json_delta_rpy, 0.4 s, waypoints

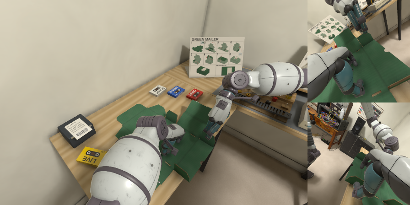R 491 -200 76, 1 20 -98, 0 98 20, 35, tips 23 20 139, 23 96 141, 8 54 93. L 603 -69 9, 1 -1 -100, 1 100 -1, 34, tips 21 -21 139, 23 -96 141, 8 -54 93. Base. Camera 398 292 615, 51 -57 -64, -74 -67 0

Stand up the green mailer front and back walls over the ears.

{"right": {"position": {"x": -0.7, "y": 2.6, "z": -9.4}, "rotation": {"roll": -2.5, "pitch": 0.1, "yaw": 0.0}, "grip": 0.29, "thumb": {"thumb_x": -0.1, "thumb_y": -0.2, "thumb_z": -0.1}, "index": {"index_x": -0.3, "index_y": -0.1, "index_z": -0.1}, "middle": {"middle_x": 0.0, "middle_y": 0.0, "middle_z": 0.1}}, "left": {"position": {"x": -1.1, "y": 0.0, "z": -9.7}, "rotation": {"roll": -0.1, "pitch": 0.3, "yaw": -0.1}, "grip": 0.28, "thumb": {"thumb_x": 0.9, "thumb_y": -1.3, "thumb_z": 0.5}, "index": {"index_x": 0.0, "index_y": -0.7, "index_z": 0.4}, "middle": {"middle_x": 0.0, "middle_y": 0.0, "middle_z": 0.1}}, "base": {"forward": 0.1, "left": -0.2, "turn_left": 0.0}}
